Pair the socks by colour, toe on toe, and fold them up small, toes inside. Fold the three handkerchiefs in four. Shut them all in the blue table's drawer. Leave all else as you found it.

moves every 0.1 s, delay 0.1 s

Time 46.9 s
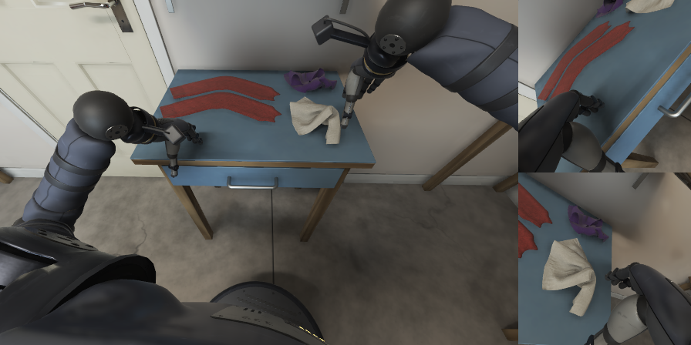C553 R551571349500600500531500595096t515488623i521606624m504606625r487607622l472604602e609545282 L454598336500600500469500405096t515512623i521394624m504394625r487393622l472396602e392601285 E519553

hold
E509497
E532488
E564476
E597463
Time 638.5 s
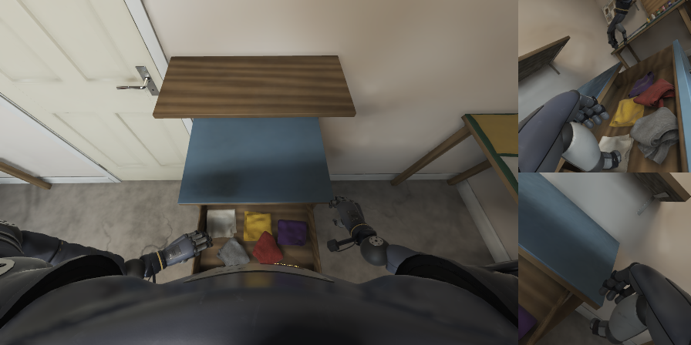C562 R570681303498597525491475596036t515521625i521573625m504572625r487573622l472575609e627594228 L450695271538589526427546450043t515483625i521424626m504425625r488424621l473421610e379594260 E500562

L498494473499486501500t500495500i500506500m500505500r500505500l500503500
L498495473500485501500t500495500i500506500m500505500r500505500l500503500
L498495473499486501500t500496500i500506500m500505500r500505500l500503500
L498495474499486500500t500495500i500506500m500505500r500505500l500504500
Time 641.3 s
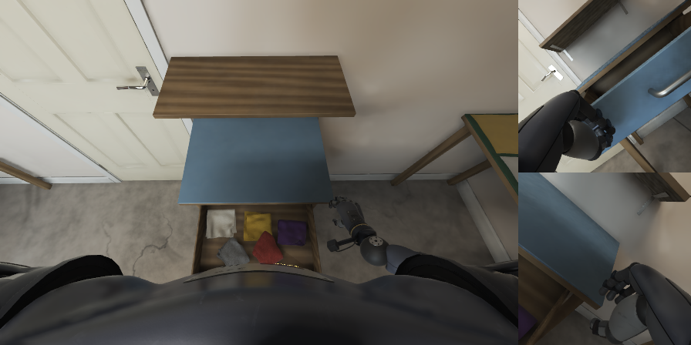C562 R570681303498597525491474596036t515521625i521573625m504572625r487573622l472575609e627594229 L456719237505583556492556418000t513458623i522450626m504448625r488449622l473447610e422626218 E500562

L500500509502500500500
L500500509502500500500
L500500509502500500500
L500500509502500500500
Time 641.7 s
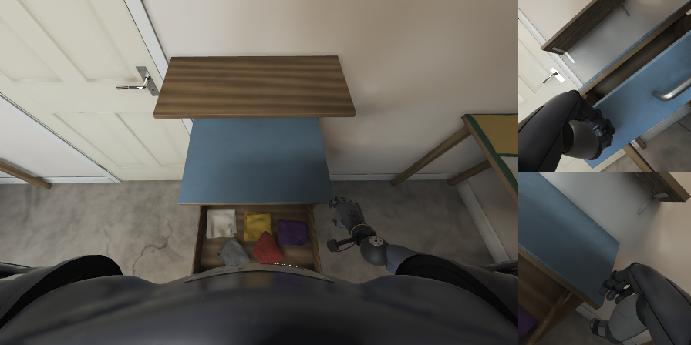C562 R570681303498597525491474596036t515521625i521573625m504572625r487573622l472575609e627594229 L456719241505581558492558419000t513458623i522449626m504448625r488449622l473447610e422627219 E500562

L499500509502500499500
L499500509
L499501510502500500500m500498500
L499501512
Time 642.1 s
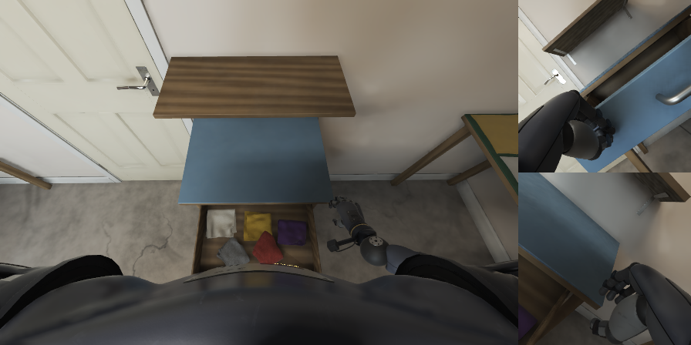C562 R570681304498597526491474596036t515521625i521573625m504572625r487573622l472575609e627594229 L456719244506580560493560421000t514459623i522450626m504452624r488449621l473447610e423627221 E500562

L499501515502500500500
L499501518503500500500
L500501520503500500500
L500501520503500500500t501498499
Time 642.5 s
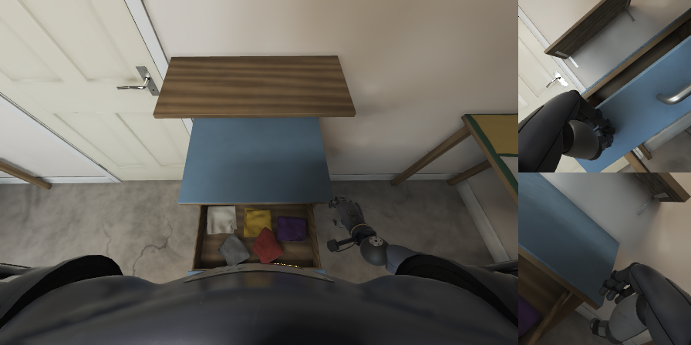C562 R570681304498597525491474596036t515521625i521573625m504572625r487573622l472575609e627594229 L456719249506577563493563423000t514459623i522450626m504452623r488450621l473447610e424628223 E500562

L499501520503500499500
L500501519503500499500
L500501522503500500500i499502499
L499500525
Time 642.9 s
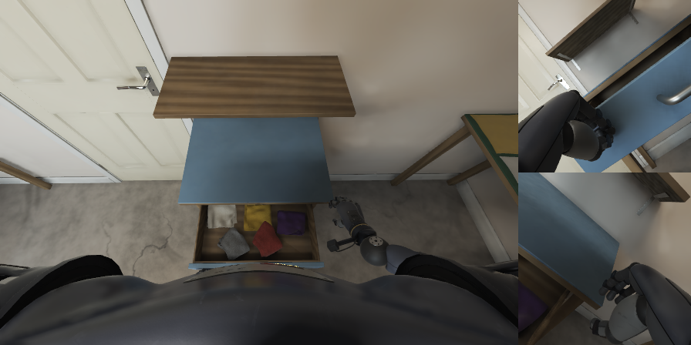C562 R570681304498597526491474596036t515521625i521573625m504572625r487573622l472575609e627594229 L456719256506574566493567426000t514459623i522450625m504453623r488450621l473447610e426629225 E500562

L499500527502500500500t501498499
L499500527e498502517
L500500528502500500500m499495502
L499500528
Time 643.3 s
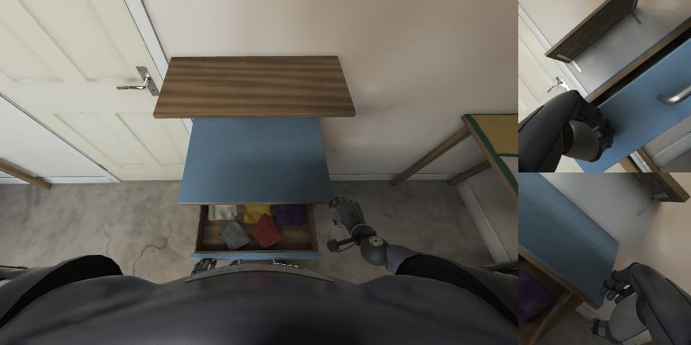C562 R570681304498597526491474596036t515521625i521573625m504572625r487573622l472575609e627594229 L456719266506573568494569427000t514460623i521450625m504453623r488450621l473447610e425629231 E500562

L499500528501501500500t501498500
L499500527502501500500
L499500527
L499500528501500500500
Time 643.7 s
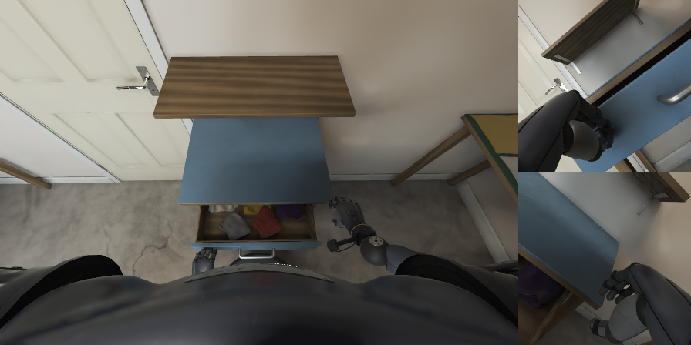C562 R570681304498597526491474596036t515521625i521573625m504572625r487573622l472575609e627594229 L456719276507571570493570429000t514460623i521450625m504453623r488450621l473447610e425629236 E500562

L499500528502500500500
L499500528m499494502
L499500528501500500500
L499500528501500500500t502498499
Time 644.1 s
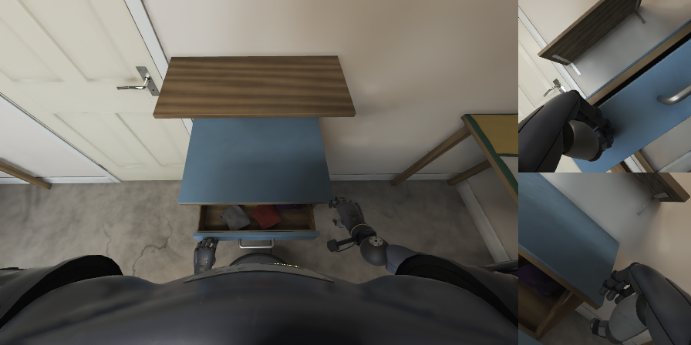C562 R570681304498597525491474596036t515521625i521573625m504572625r487573622l472575609e627594229 L456719286507570571493571430000t514460623i521450625m504453622r488450621l473447610e425630240 E500562

L499500528502500500500
L499500528502500500500
L499500525
L499500520501500500500
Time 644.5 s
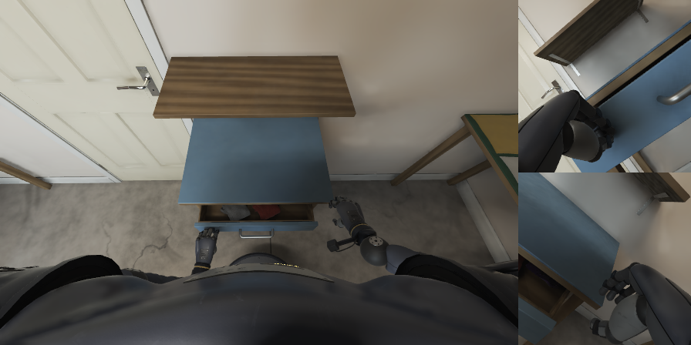C562 R570681304498597525491474596036t515521625i521573625m504572625r487573622l472575609e627594229 L456720296507568573494573432000t514459623i521450625m504453622r488450621l473447610e428630244 E500562

L499500518
L499499517
L499499517
L499500517501500500500
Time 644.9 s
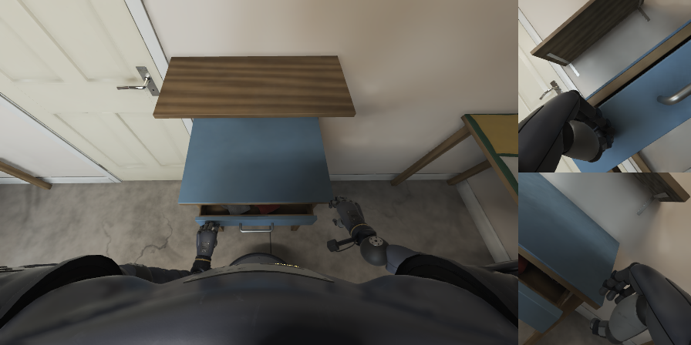C562 R570681304498597525491474596036t515521625i521573625m504572625r487573622l472575609e627594229 L456720301507568573494573432000t514460623i521450625m504453622r488450621l473447610e429630247 E500562

L499500517
L499500516
L499499514
hold
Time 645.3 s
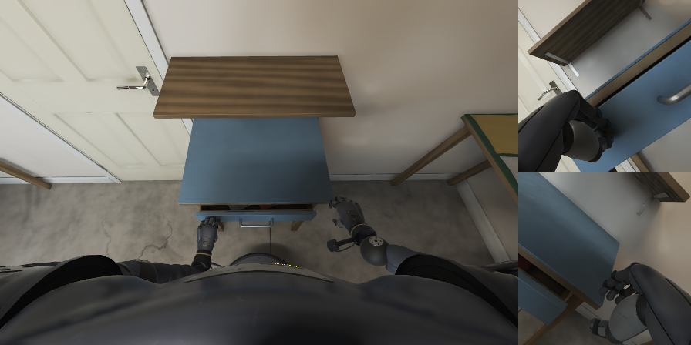C562 R570681304498597525491474596036t515521625i521573625m504572625r487573622l472575609e627594229 L455719306507567574494574433000t514460623i521450625m504453622r488450621l473447610e431630249 E500562

Lm500494503
L499500504
hold
hold
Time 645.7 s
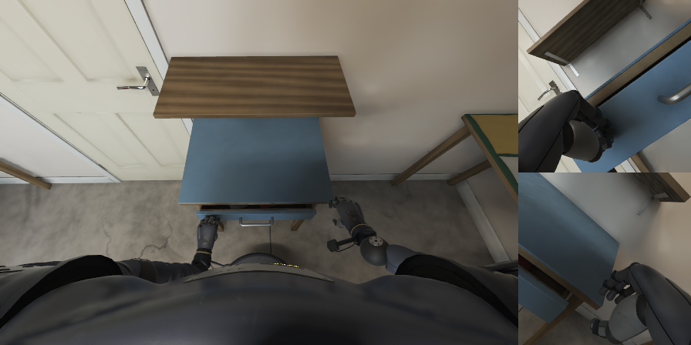C562 R570681304498597526491474596036t515521625i521573625m504572625r487573622l472575609e627594229 L455720306507567574494574433000t514460623i521450625m504453623r488449621l473447610e431630249 E500562

hold
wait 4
L500500508
L500500512
L500500514
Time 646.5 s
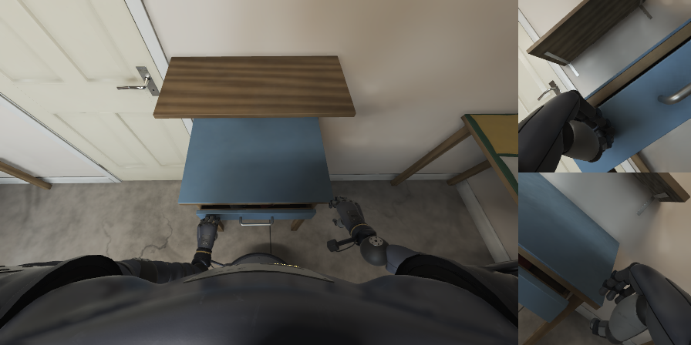C562 R570681304498597526491474596036t515521625i521573625m504572625r487573622l472575609e627594229 L455720308507567574494574433000t514460623i521450625m504453623r488449621l473447610e432630250 E500562

L500500514
L500500514
L500500513
L500500513
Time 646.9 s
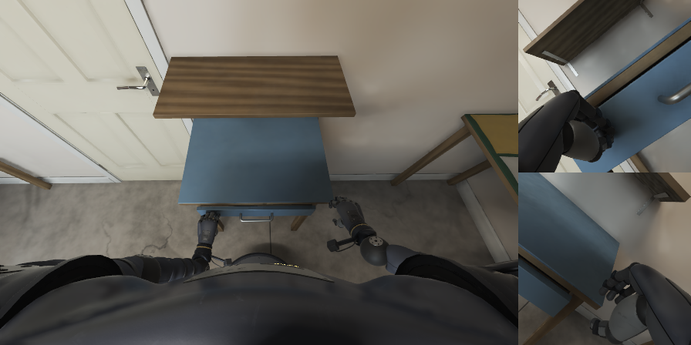C562 R570681304498597525491474596036t515521625i521573625m504572625r487573622l472575609e627594229 L455720312507567574494574433000t514460623i521450625m504453623r488449622l473447610e433630251 E500562

L500500513
L500500512
L501500510
L501500509
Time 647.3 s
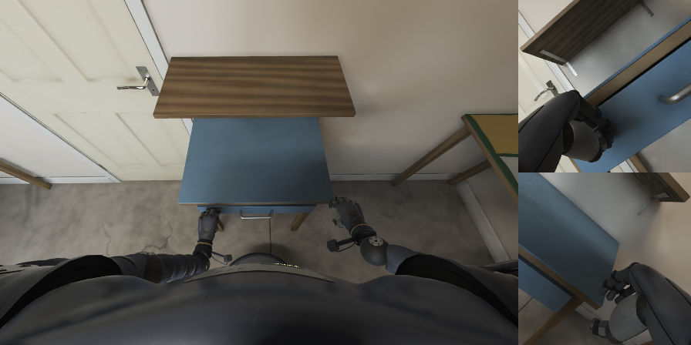C562 R570681304498597525491474596036t515521625i521573625m504572625r487573622l472575609e627594229 L455720315507567574494574433000t514460623i521450625m504453623r488449622l473447610e434630253 E500562

L500500508
L500500508t501499500
L501500508
hold
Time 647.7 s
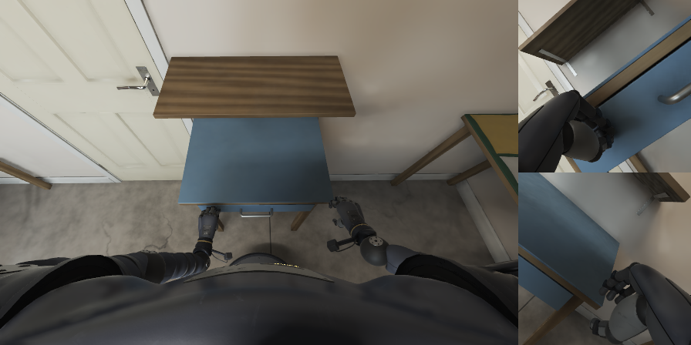C562 R570681304498597526491474596036t515521625i521573625m504572625r487573622l472575609e627594229 L455720317507567574494574433000t514460623i521450625m504453622r488450621l473447610e435630253 E500562

Lt501498499
L500500506
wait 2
Lm499494503
hold
R500501500t500496500i500504500m500504500r500504500l500504500 L500500503t501500500i501500500m499493503r500498501l499499500
R499502497501500500500t500488500i500512500m500512500r500513500l500513500 L499499496499500500500t500514503i501485503m498479506r499488504l496486502
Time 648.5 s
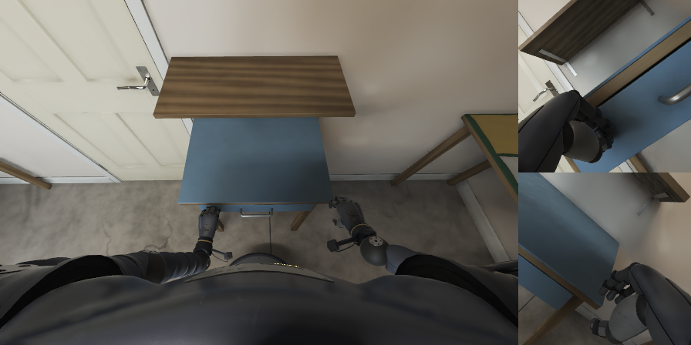C562 R570681303498597526491474596038t515521625i521573625m504573625r487573622l472576609e627594229 L455719317507567574494574433000t514460623i521450625m504453623r488450622l473447610e435630254 E500562

R498503493t500480500i500520500m500520500r500520500l500519499 L498498487498500500500t500539504i501463504m498457507r497466505l496469501
R498504490501500500500t500475500i500524500m500524500r500521499l500520495 L498498481498501500500t501549500i501450499m499446502r499453501l499458495
R498504490t500477498i500521498m500522499r500519499l500516494 L498497480498501500500t501539496i500461496m499454498r501463498l503464491
R498504490501500500500m500514499l500510495 L498496483498500500500i499467492m501468495r501475496
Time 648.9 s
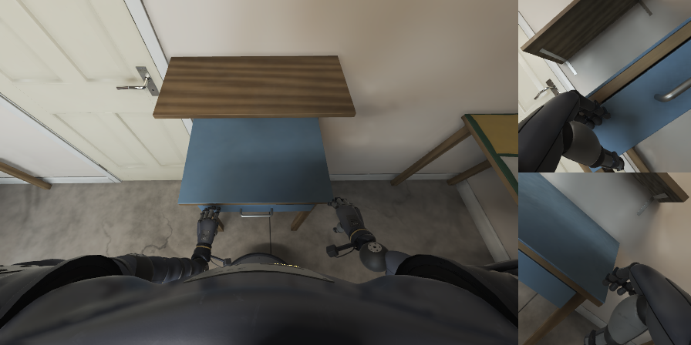C562 R569683299498596527491473596096t515491624i521603625m504603625r487601621l472602604e626595226 L455718308507569572494572431094t515510624i523400626m502401627r487403625l471400605e427629251 E500562

R498504491r500507500 L497497483497500500500t500507498i498482494m503477494r502485496l502491495
R498504491501500500500r500504500 L495495483496500501500i499496499r501492497
R498504491r500503500 L493492485496500501500i500505502m501502500r500497499e473491500
R498504490501500500500l499503498 L491491486496500500500m499508502e474490501
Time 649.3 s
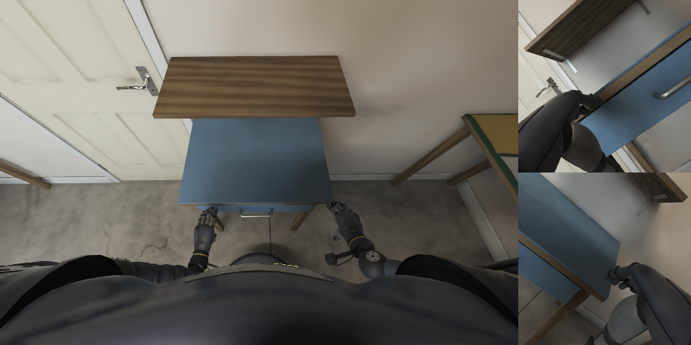C562 R568684295497596528491471595096t515488623i521605624m504606625r487606621l473601604e625595223 L453716301506573568493568427096t515513623i521392623m505385622r488392621l473399604e417626249 E500562

R498504490 L491491486496500500500t500499501i500502501m499509503
R499504490501500500500 L492491486496500500500
R499504490 L493491487496500500500
R498503490501500500500 L492491487495500500500
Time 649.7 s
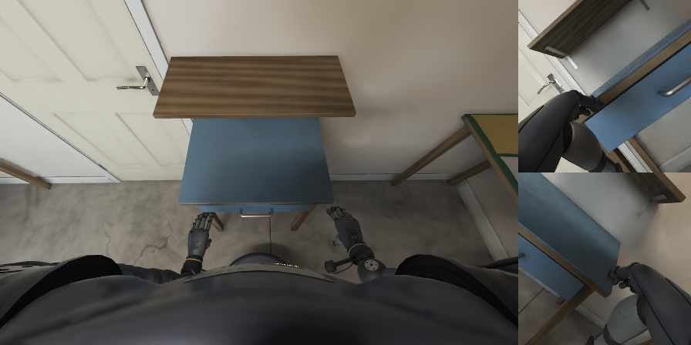C562 R568686291497595530491470595096t515487623i521605624m504606625r487607621l473601604e624596220 L449712295506577564493564423096t515512623i521394624m504394625r487393622l473399604e407622248 E500562

R497503491 L491491486495500500500
R498504490501500500500 L491491486496500500500
R498504490 L492491487496500501500
R498504490501500500500 L492491487496500501500
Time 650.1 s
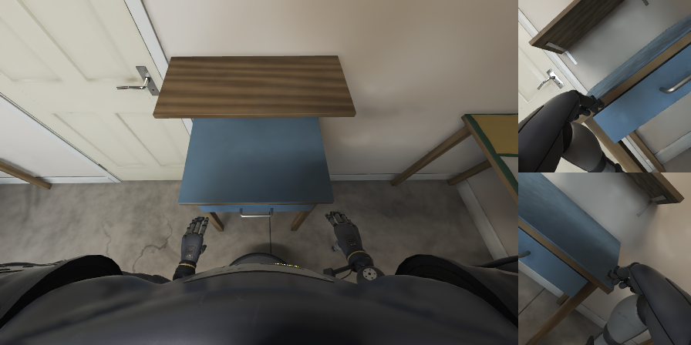C562 R567687287497595531491469595096t515487623i521605624m504606625r487607621l473601604e623596218 L445709289505581558493558419096t515512623i521394624m504394625r487393622l473399604e399617246 E500562

R498504491 L492492486496500500500
R498504490501500501500 L492492486496500500500
R498504490 L492491487496500500500
R498504490501500500500 L492491487496500500500
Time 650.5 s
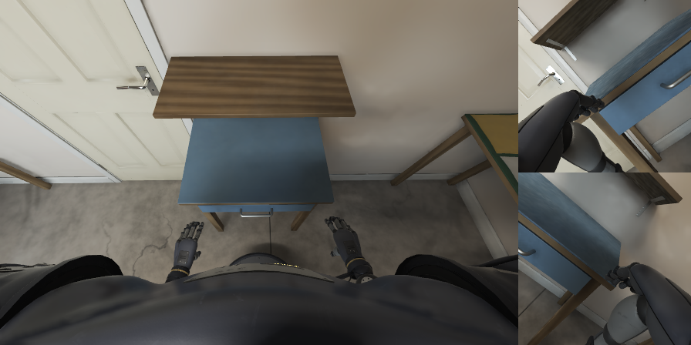C562 R566689283497595532491467594096t515487623i521605624m504606625r487607621l473601604e621597215 L442705283505585553493553415096t515512623i521394624m504394625r487393622l473399604e392613244 E500562

R498504490 L492491487496499500500
R498504490501500500500 L492491487496499501500e488489500
R499503492 L493492488496500501500
R499502496 L496495493
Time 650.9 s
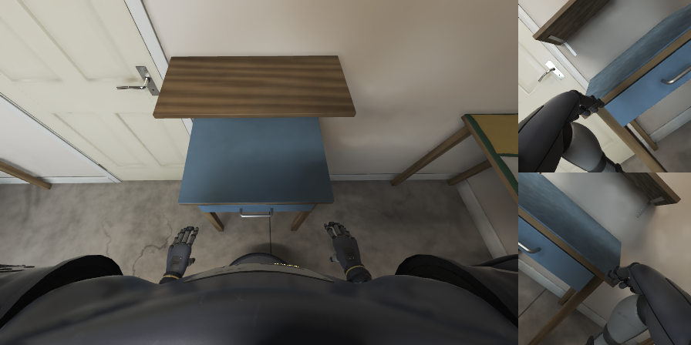C562 R565691278497594534491466594096t515487623i521605624m504606625r487607621l473601604e620597213 L438701277503588547493547412096t515512623i521394624m504394625r487393622l473399604e387608244 E500562

hold
R500500500
hold
hold
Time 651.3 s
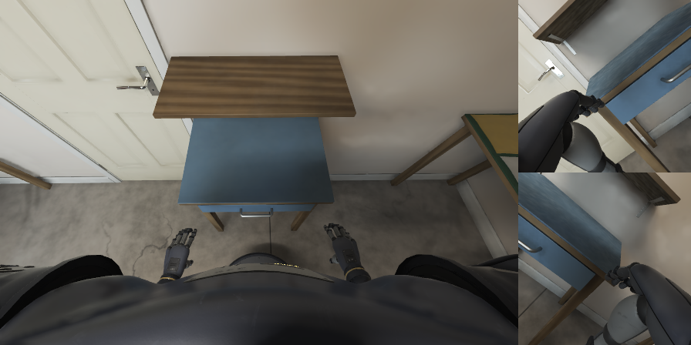C562 R565691278497594534491466594096t515487623i521605624m504606625r487607621l473601604e620597213 L438701276503588547493547412096t515512623i521394624m504394625r487393622l473399604e387607243 E500562

hold
hold
hold
hold
